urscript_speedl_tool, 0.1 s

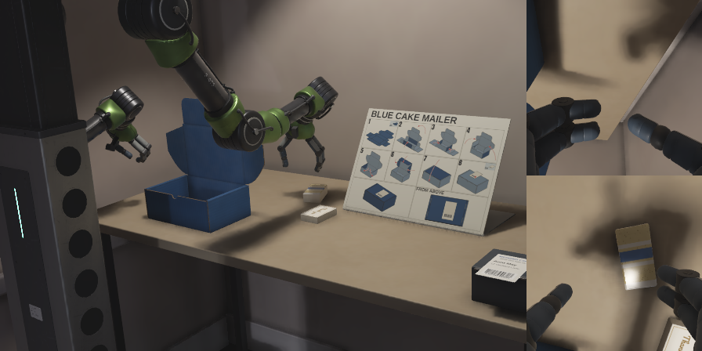R 76 533 2038, 1 98 19, 92 6 -39, 86, tips 0 -52 146, 12 51 147, -12 51 147. L -423 495 2096, 20 87 45, -88 -5 48, 24, tips 0 21 129, 12 -20 130, -12 -20 130. Base. Camera 1423, -2 26 96, 100 7 0

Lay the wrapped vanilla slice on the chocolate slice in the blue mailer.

speedl(in_tool([0.019, 0.058, 0.097, -0.11, -0.04, -0.20]), a=5) # right
rq_move(81) # right
set_thumb([0.000, 0.000, 0.000]) # right
set_index([0.000, 0.000, 0.000]) # right
set_middle([0.000, 0.000, 0.000]) # right
speedl(in_tool([0.000, 0.000, 0.000, 0.00, 0.00, 0.00]), a=5) # left
rq_move(208) # left
set_thumb([0.000, 0.000, 0.000]) # left
set_index([0.000, 0.000, 0.000]) # left
set_middle([0.000, 0.000, 0.000]) # left
set_base([0.000, 0.000, 0.00])
